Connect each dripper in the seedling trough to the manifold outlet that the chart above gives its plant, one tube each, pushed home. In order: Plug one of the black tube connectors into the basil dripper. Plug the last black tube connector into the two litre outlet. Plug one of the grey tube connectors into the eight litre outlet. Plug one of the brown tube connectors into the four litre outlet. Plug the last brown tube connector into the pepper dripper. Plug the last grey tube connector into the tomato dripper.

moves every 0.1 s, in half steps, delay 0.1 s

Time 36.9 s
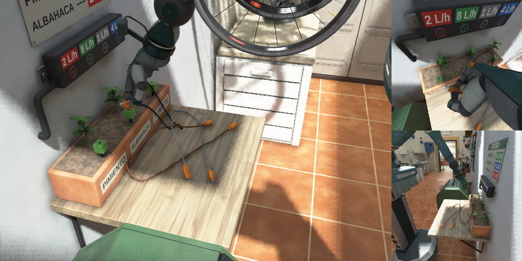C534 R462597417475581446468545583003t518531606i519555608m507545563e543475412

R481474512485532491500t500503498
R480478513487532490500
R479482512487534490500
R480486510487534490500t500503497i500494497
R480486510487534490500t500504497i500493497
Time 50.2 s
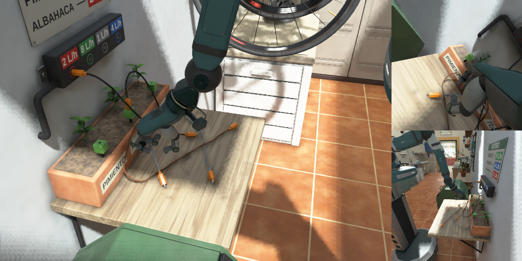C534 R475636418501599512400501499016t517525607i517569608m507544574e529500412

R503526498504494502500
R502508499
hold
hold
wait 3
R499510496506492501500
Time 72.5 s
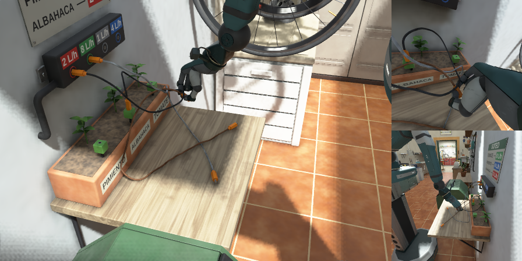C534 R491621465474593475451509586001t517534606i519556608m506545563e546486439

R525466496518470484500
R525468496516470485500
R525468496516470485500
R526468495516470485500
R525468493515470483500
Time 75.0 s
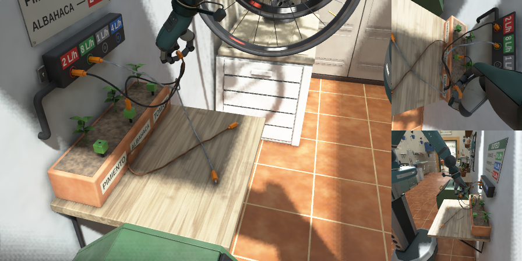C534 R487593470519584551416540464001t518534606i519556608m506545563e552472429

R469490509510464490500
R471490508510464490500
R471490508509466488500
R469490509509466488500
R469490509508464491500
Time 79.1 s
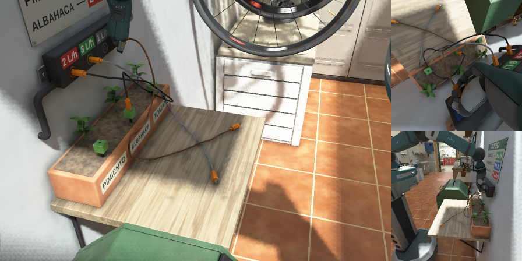C534 R450585481484571569481566427000t519535606i519556608m506545563e536499432

hold
R492496503
R498498501
R502498499
R503498498
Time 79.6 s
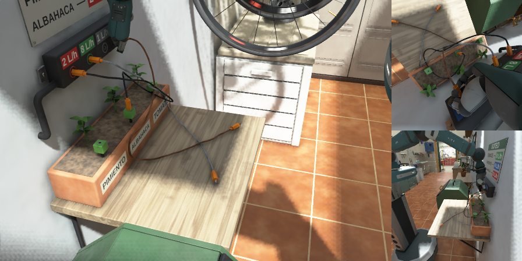C534 R451585481484571569481566427000t519535606i519556608m506545563e537497432

R503498498
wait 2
Rt501509495i502491495
Rt501500500i500499500
R503500500t500498500i500502500
R503500500t500496501i499504499
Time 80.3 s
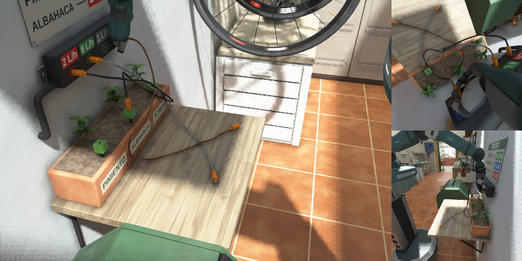C534 R451585481484571569481566427002t518534607i518557609m506545563e537496432

Rt499490499i499511499m500499503
Rt498489499i498513499m500500506
Rt499495500i499509500m500500506
Ri500503500m500500506
R505492491i500499500m500499505
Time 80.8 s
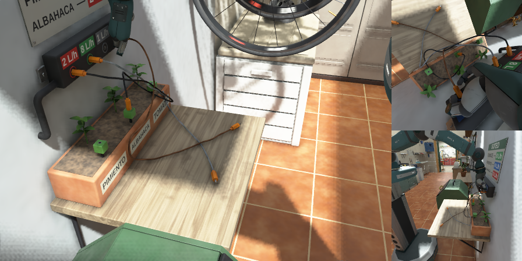C534 R451585481484571569481566427018t517524607i517570608m506544569e537496432

R513476475500498500500t500501500m500499504
R527464463500500503500m500500503
R545464463498510504500
R558472467495520506500
R565482472495528509500
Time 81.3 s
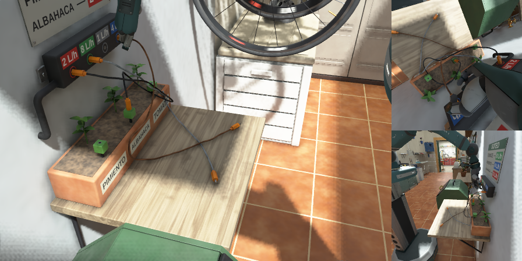C534 R460578473486571569473564428016t517525607i517569608m506544574e544480427

R562498479493532511500
R553514489492534509500
R546524500492536509500
R541530504493536511500
R541530504493534511500
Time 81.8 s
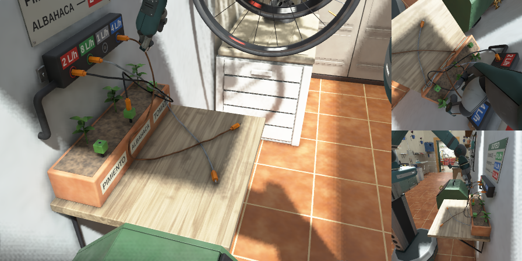C534 R475582471500575566445555437016t517525607i517569608m506544574e551471426

R542530502493534511500
R542530502491534512500
R541530504491534512500
R541530504491532512500
R541528504491532512500
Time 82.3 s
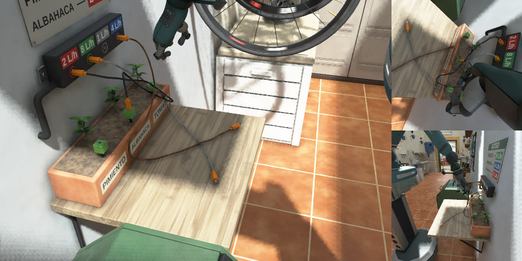C534 R487590471512580558422544455016t517525607i517569608m506544574e554469428

R541528504491532512500
R539530505493532513500
R539530505493534513500
R542528505491534512500
R542528505491532512500
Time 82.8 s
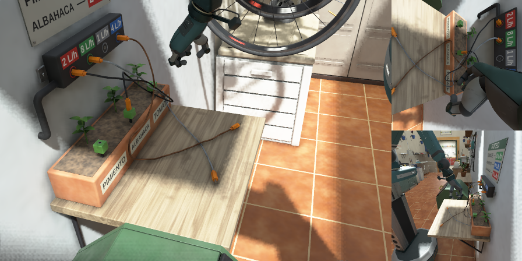C534 R498598472519587546407531479016t517525607i517569608m506544574e556469431

R542528505493532513500
R541528504491534515500
R541528504491534515500
R541530506491532515500
R541534506493532513500
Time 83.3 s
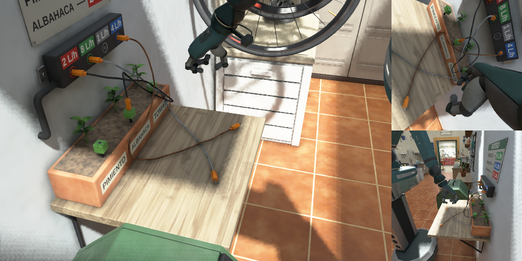C534 R509606472519593533402517508016t517525607i517569608m506544574e557471436

R542542505491532515500
R542552505491532515500
R542568505491532515500
R541582506493530513500
R538590506493528513500
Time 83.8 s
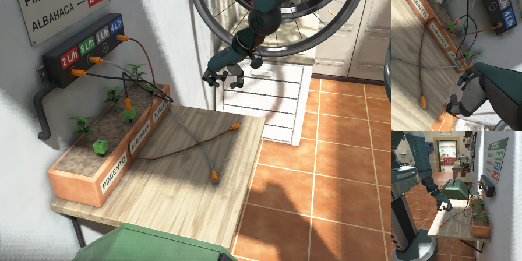C534 R520623473514597520407506536016t517525607i517569608m506544574e553482446

R534592504494526512500
R528580503496520511500
R521560501497514510500
R513536500499510506500
R506516501
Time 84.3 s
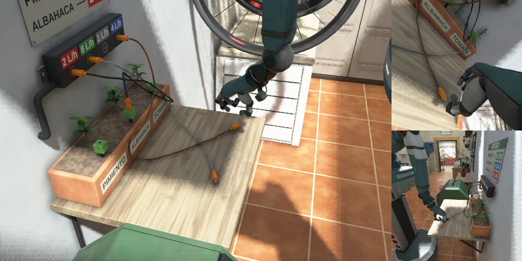C534 R526642473508599513414500551016t517525607i517569608m506544574e549501454

hold
hold
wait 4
R498520497500498500500
R494538492
R494540492
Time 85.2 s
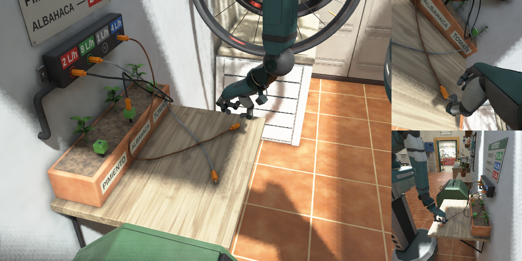C534 R526645473508599514414500551016t517525607i517569608m506544574e548505455

R496532495500498500500
R500528497
R500524497
R499514498
R500506500
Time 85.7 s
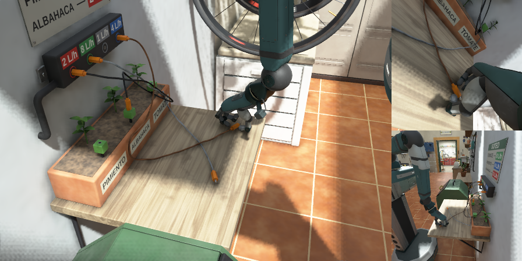C534 R525653472508599514413500550016t517525607i517569607m506544574e546512455

hold
hold
Rt501504500i500496501
hold
Rt501504500
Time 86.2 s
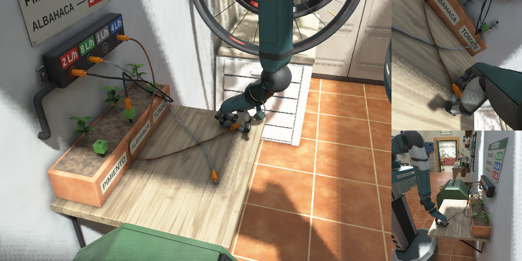C534 R525653472507599514413499550012t517528607i517566607m506544574e546512455

Rt500503500i500496501
Rt500502500i500496501
Rt500498500i501496501
Rt500496500i501495501
hold
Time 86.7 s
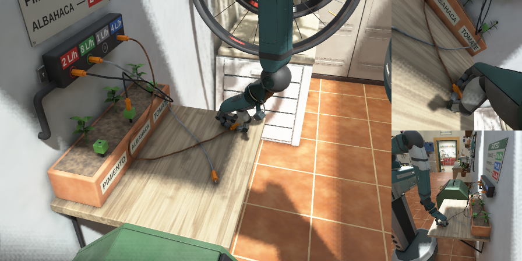C534 R525653472507599514413499550009t517528607i518561607m506544574e546512455

Ri500496501
Ri500495501
Ri500495500
Ri500495500
Ri501495500
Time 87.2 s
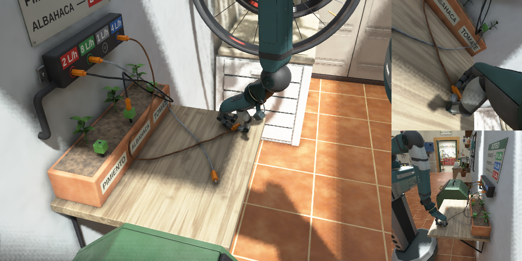C534 R525653472507599514413499550008t517526607i519556607m506544574e546512455

Ri500500501
Rt500504499i500499499m500500499
Rt500507498i500497498m500500497
Rt501508497i501495497
Rm500500497
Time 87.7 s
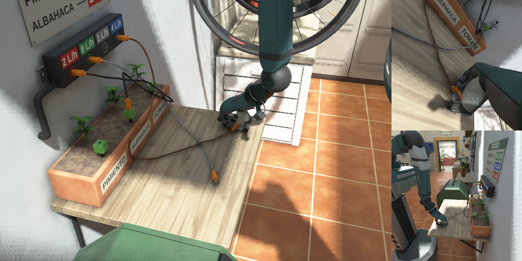C534 R525653472507599514413500550004t517531606i519555607m506544572e546512455

Ri501493498m500500497
Rt500504498i501492497m500500497
Rm500500497
Rm500500497
hold
